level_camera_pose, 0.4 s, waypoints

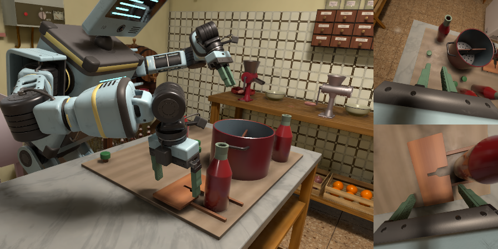R -3 336 604, 12 98 16, 80 0 -60, 105. L 171 153 1042, 46 82 -34, -59 0 -81, 26. Base. Camera 393, 2 30 95, 100 -6 0
R499584401512598516580500440105 L543538510546582466441500419026 B500500500

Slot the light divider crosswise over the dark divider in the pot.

R499590401513598516579500439105
